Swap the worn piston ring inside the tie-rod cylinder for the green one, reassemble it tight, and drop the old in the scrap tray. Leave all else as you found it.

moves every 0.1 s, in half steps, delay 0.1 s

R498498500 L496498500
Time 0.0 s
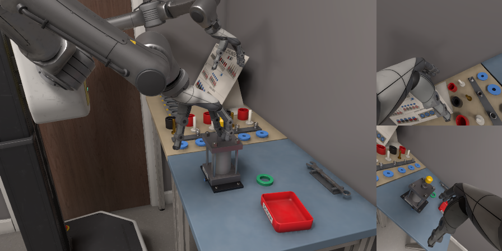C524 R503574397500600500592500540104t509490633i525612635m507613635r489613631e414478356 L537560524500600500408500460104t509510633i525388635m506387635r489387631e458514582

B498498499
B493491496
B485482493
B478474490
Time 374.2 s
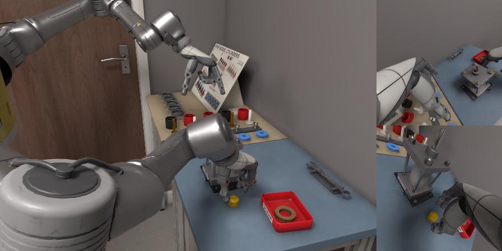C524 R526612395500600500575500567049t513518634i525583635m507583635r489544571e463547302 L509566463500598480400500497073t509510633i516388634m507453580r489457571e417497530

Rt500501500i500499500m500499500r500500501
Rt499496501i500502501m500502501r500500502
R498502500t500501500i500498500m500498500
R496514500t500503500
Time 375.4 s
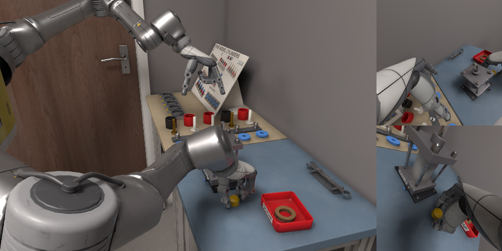C524 R526619395501600500575500567037t514524634i525578635m507578635r489543571e463552302 L509566463500598480400500497073t509510633i516388634m507453580r489457571e417497530

Rt501504500
Rt501503500i500496500m500495500
Ri500496500m500495500
Rt500503500i500496500m500495500
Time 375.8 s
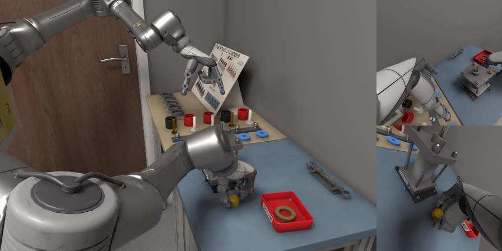C524 R525619396501600500575500567029t515528634i525574635m506573635r489543571e463552302 L509566463500598480400500497073t509510633i516388634m507453580r489457571e417497530

Ri500496500m500495500
Rt500500501i500496500m501500500
Rt500498500i500496500
Ri500495500m500501500
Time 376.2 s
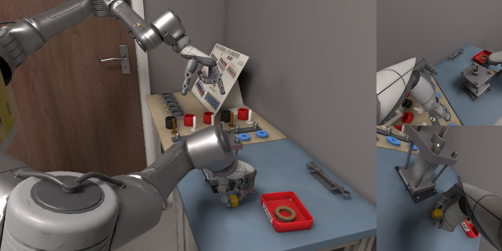C524 R525619396501600500575500567024t515529634i525569635m507569636r489543571e463552302 L509566463500598480400500497073t509510633i516388634m507453580r489457571e417497530

Rt501510498i500497499m499495498
Rt502521495i499494498m499490497r500500497
Rt502521495
Rt502519495i498492497m500491497r500500497
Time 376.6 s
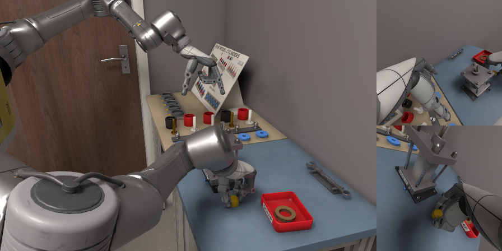C524 R525619396501600500575500567021t515530634i526567635m506567635r489544571e463552302 L509566463500598480400500497073t509510633i516388634m507453580r489457571e417497530

R498490500t502520493i498490496m500490495r500500497
R498470502t502520493r500500497
R496446508t502520494r500500497
R495422516t501520494m499490496r500501497
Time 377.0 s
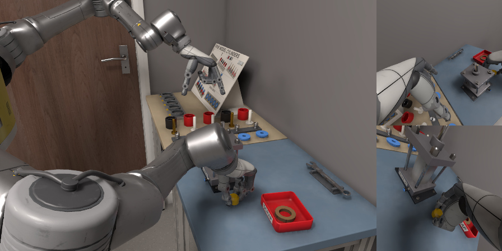C524 R525616396501600500575500567020t515531634i525567635m507567635r489544566e463550302 L509566463500598480400500497073t509510633i516388634m507453580r489457571e417497530

R495406522t501520494r500501497
R493402528t502521493r500501497e517442519
R492402534t501521493r500501497
R492406540t502523493i498489497m500490496
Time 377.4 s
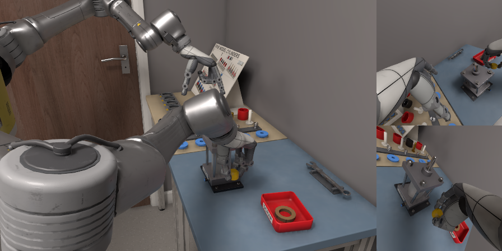C524 R525598400501600500575499567020t515531634i525567635m506567635r489545563e465540304 L509566463500598480400500497073t509510633i516388634m507453580r489457571e417497530

R491410551t501520494i499490497m500491496r500501498
R487418561t501520494r500501499
R485426569t501520494
R486432573t501520494i498490497r500501500
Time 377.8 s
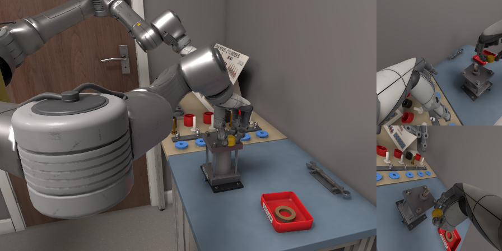C524 R523579411501600500575500567020t515531634i526567635m506567635r489546560e469531311 L509566463500598480400500497073t509510633i516388634m507453580r489457571e417497530

R485442569t501520494e521468563
R489460553t501520494
R492478532t501520494
R497492514t501520494
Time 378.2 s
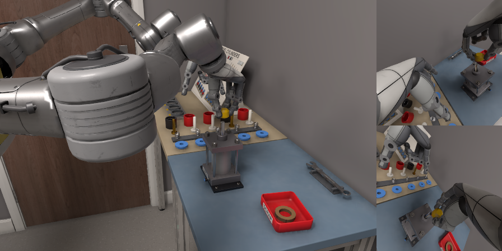C524 R521567425500600500575500567020t515531634i526567635m506567635r489547560e473524323 L509566463500598479400500497073t509510633i516388634m507453580r489457571e417497530

R498498502t501520494
Rt501520494
Rt500520494
Rt500520494
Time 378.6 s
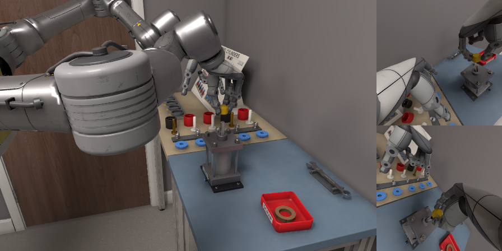C524 R520567427501600500575500567020t515531634i526567635m506567635r489547560e474524325 L509566463500598480400500497073t509510633i516388634m507453580r489457571e417497530

Rt500520494
Rt500520494
Rt500520494
Rt500520494m500491497
Rt500520494
Rt500520494
Rt500520494
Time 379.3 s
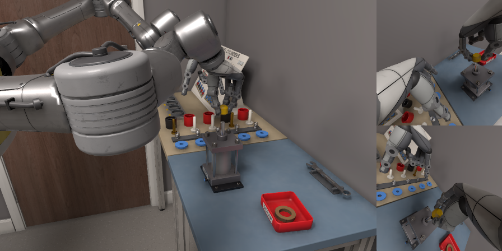C524 R520567427501600500575500567020t515531634i526567635m506567635r489547560e474524324 L509566463500598479400500497073t509510633i516388634m507453580r489457571e417497530

Rt500520494
Rt500520494m500490496
Rt500520494
Rt500520494
Rt500520494
Rt500520494
Rt500520494
Rt500520494
Rt500520494
Rt500520494
Rt499520494
Rt499520494
Rt499520494
Rt499520494
Rt499520494
Rt499520494
Rt499520494
Rt499520494
Rt499520494
Rt499520494
R498500498t499520494
R496506498t499520494
R496510498t499520494
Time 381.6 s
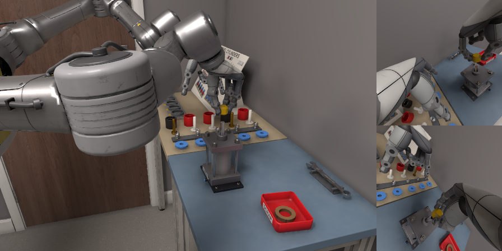C524 R520567427501600500575500567020t515531634i526567635m507567635r489547560e474524324 L509566463500598479400500497073t509510633i516388634m507453580r489457571e417497530

R498510500t499520494
R498508500t499520494
R498508500t499520494
R498508498t499520494
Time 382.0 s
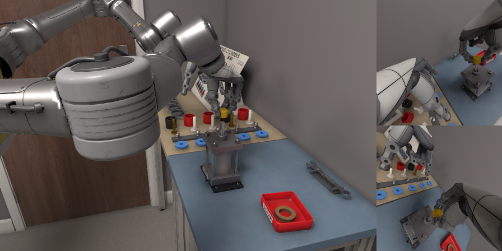C524 R520569427501600500575500567020t515531634i526567635m507567635r489547560e474525324 L509566463500598479400500497073t509510633i516388634m507453580r489457571e417497530

R498510498t499520494
R498510498t499520494
R498510500t499520494
R498508500t499520494
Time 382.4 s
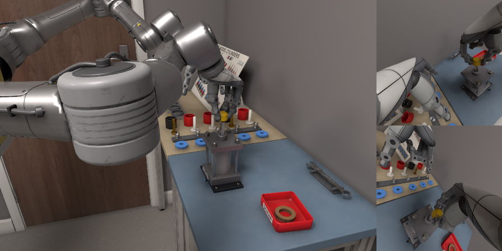C524 R520572426501600500575500567020t515531634i526567635m507567635r489547560e474527324 L509566463500598479400500497073t509510633i516388634m507453580r489457571e417497530

R498508500t499520494
R496508500t499520494
R496508500t499520494
R498506498t499520494
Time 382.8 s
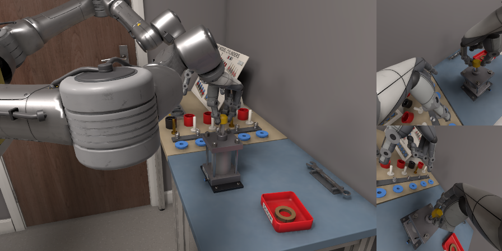C524 R520574427501600500575500567020t515531634i526567635m507567635r489547560e474528324 L509566463500598480400500497073t509510633i516388634m507453580r489457571e417497530

Rt499520494
Rt498520494
Rt498520494
Rt498520494
Rt498520494
Rt498520494
Rt498520494
Rt498520494
Rt498520494
Rt498520494
Rt498520494
Rt498520494
Rt498520494
Rt498520494
Rt498520494
Rt498520494
Rt498520494
Rt498520494
Rt498520494
Rt498520494
Rt498520494
Rt498520494
Rt498520494
Rt498520494
Rt498520494
Rt498520494
Rt498520494
Rt498520494
Rt497520494
R498502500t497520494
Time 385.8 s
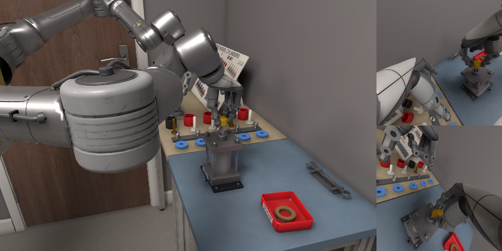C524 R520575426501600500575500567020t515531634i526567635m507567635r489547560e474529324 L509566463500598480400500497073t509510633i516388634m507453580r489457571e417497530

R498506500t497520494
R498508500t497520494
R498510500t498522493i498490496
R498512500t498525492i498488496m500489495
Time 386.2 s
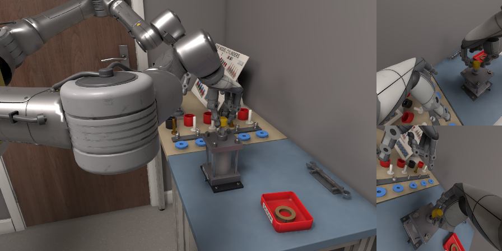C524 R520576426501600500575499567020t515531634i526567635m507567635r489547560e474530324 L509566463500598480400500497073t509510633i516388634m507453580r489457571e417497530

R498516500t499528490i498487495m500487494
R498520500t499529489
R498522498t499529489
Rt499529489
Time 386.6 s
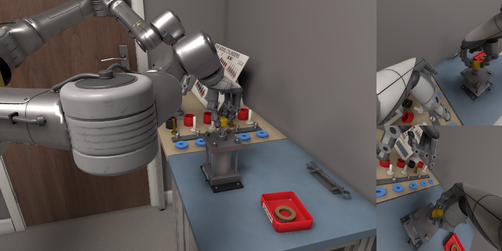C524 R520576427501600500575499567019t515531634i526566634m507566634r489547560e474530324 L509566463500598480400500497073t509510633i516388634m507453580r489457571e417497530

Rt503530489m499487495
Rt503530489
Rt503530489
Rt503530489
Rt503530489
Rt503530489
Rt503530489
Rt503530489
R498514500t503530489
R498504500t503530489
R498496500t502520494i498492498m499492497
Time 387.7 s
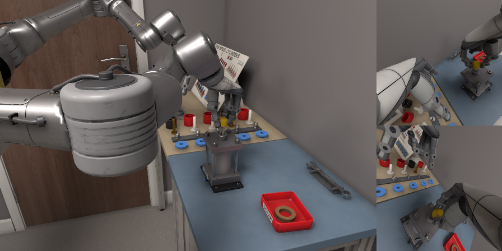C524 R520576427501600500575499567019t515531634i526565634m507566634r489547560e474530324 L509566463500598480400500497073t509510633i516388634m507453580r489457571e417497530

R498496500t500505499i500498499m500498499
Rt500499500i500500499m500500499
Ri500501500m500501500
Rm500501500
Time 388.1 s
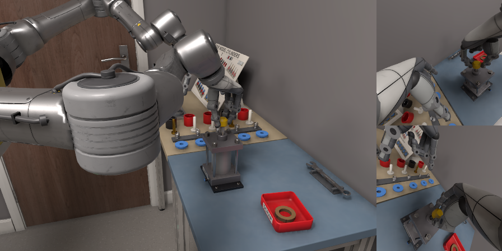C524 R521576427501600500575500567022t515528634i526566634m507567634r489547560e474530324 L509566463500598479400500497073t509510633i516388634m507453580r489457571e417497530

Rt500500499i500501500m500501500
Rt500497500i500503500m501504500
Rt499494499i500510500m500510500r500498504
Rt499493500i500510501m500511501r500497507
Rt499497500m500507501r500498508
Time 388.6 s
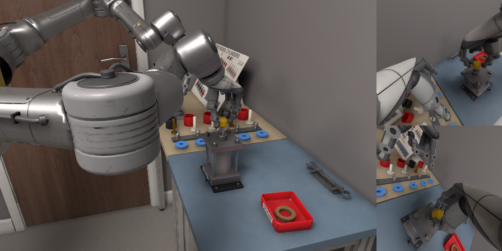C524 R521576427501600500575500567033t514524633i526573634m507574634r489546562e474530324 L509566463500598479400500497073t509510633i516388634m507453580r489457571e417497530

Rr500499506
Rr500500504
R496492500t500498500i500503500m500502500r500499503
R496472500t499495500i500507500m500506500
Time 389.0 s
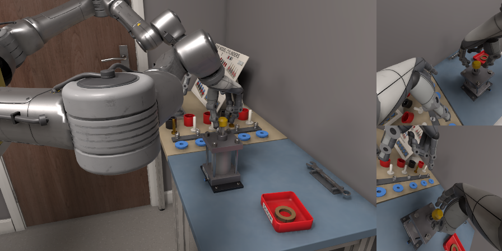C524 R520576427501600500575500567040t514522634i526578635m507579635r489544570e474530324 L509566463500598480400500497073t509510633i516388634m507453580r489457571e417497530

R500454490500502500500t499491500i500510500m500509500r500500501e498472498
R506446462504506502500t498489500i500511500m500511500e489464473
R509446435508512506500t498489500i500511500m500511500e479472447
R514456415510516507500t498489500i500511500m500511500
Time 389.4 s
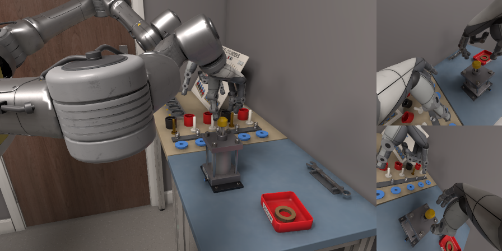C524 R521567422500600502577499564060t512513634i526589635m507589635r489544571e473524321 L509566463500598479400500497073t509510633i516388634m507453580r489457571e417497530

R515466407510516507500t498489500i500511500m500511500
R517474405510516507500t498489500i499511500m500511500
R517478407510518507500t498489500i499511500m500512500
R515494407510518509500t498489499m500511500
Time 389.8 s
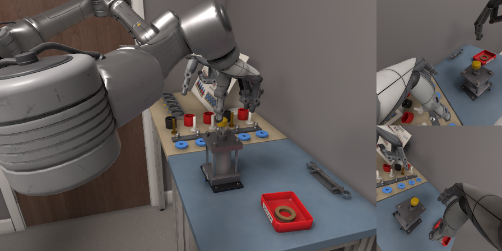C524 R525560402495599511584498554088t510499634i526603635m507603635r489544571e466521306 L509566463500598480400500497073t509510633i516388634m507453580r489457571e417497530

R514506413510516507500i500504500
R511510433508512506500i500504500e472500461
R506508458504508504500
R501502482
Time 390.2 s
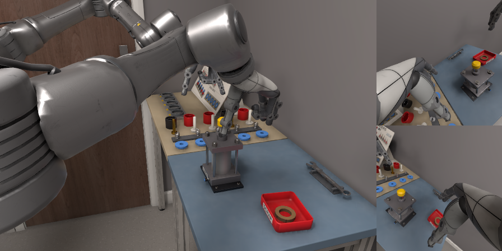C524 R528561386492598519589499545104t509490633i525611635m507612635r489544571e458521293 L509566462500598480400500497073t509510633i516388634m507453580r489457571e417497530

hold
hold
hold
hold
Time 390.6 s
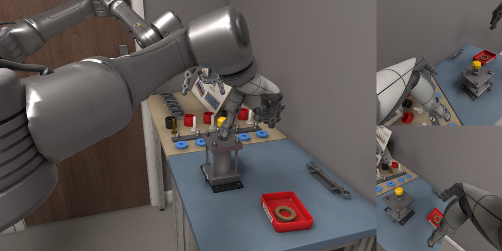C524 R528561384491598519590500544104t509489633i525612635m507612635r489544571e456521292 L509566463500598480400500497073t509510633i516388634m507453580r489457571e417497530

hold
hold
hold
hold
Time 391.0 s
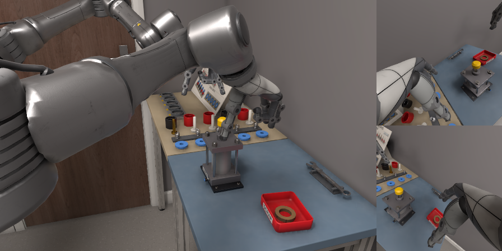C524 R528561384491598519590500544104t509489633i525612635m507612635r489544571e456521292 L509566462500598480400500497073t509510633i516388634m507453580r489457571e417497530

hold
hold
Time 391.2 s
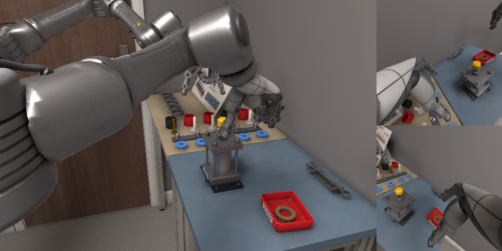C524 R528561384491598519590500544104t509489633i525612635m507612635r489544571e456521292 L509566463500598480400500497073t509510633i516388634m507453580r489457571e417497530

hold
hold
hold
hold
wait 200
done
